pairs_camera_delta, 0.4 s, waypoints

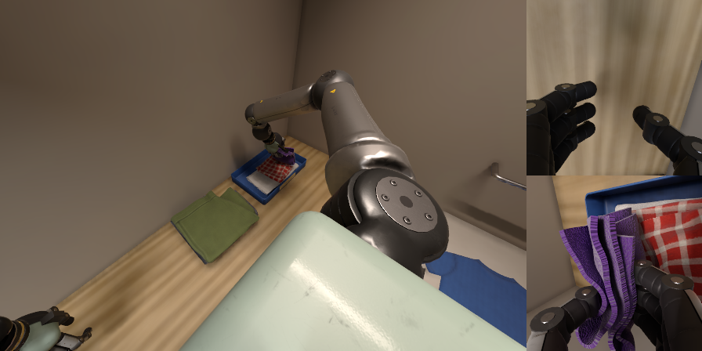R 89 -133 907, 41 19 89, -53 85 6, 8, tips 0 -14 146, 23 8 147, 0 12 147, -23 8 147. L -485 392 442, -11 59 80, -73 -59 34, 36, tips 0 28 145, 23 -26 147, 0 -26 146, -23 -26 147. Base. Head -48 48. Camera 1495, 0 -67 -75

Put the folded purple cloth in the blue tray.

R: position x=-6 y=+8 z=-1 rotation rx=+0.8 ry=+0.2 rz=-0.3 grip=-8 thumb thumb_x=+0 thumb_y=+6 thumb_z=-1 index index_x=+0 index_y=-1 index_z=+0 middle middle_x=+0 middle_y=-10 middle_z=-4 ring ring_x=+0 ring_y=-1 ring_z=-1 | L: grip=-1 thumb thumb_x=+0 thumb_y=+0 thumb_z=+0 index index_x=+0 index_y=+0 index_z=+0 middle middle_x=+0 middle_y=-1 middle_z=+0 ring ring_x=+0 ring_y=+0 ring_z=+0 | base forward=+0 left=+0 turn_left=+0.0 | head pan=+0.1 tilt=+0.0
